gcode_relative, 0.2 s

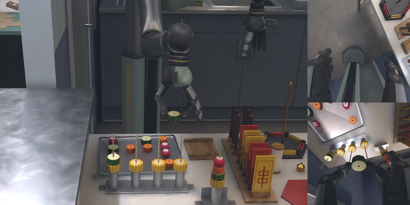R 517 -706 249, 9 -21 -97, 91 41 0, 33, tips 0 -26 144, 23 79 145, 0 24 146, -23 79 145. L 481 -62 280, 0 0 -100, 0 -100 0, 126, tips 0 76 145, 23 -74 147, 0 -74 147, -23 -74 147. Base. Camera 1195 -1807 855, -52 75 -41, 82 57 2

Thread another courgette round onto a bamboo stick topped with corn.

T1 G91 G1 X24.3 Y-5.2 Z3.4 A0.3 B-0.2 C1.2 S17.6
T2 G91 G1 X0.3 Y0.0 Z-0.2
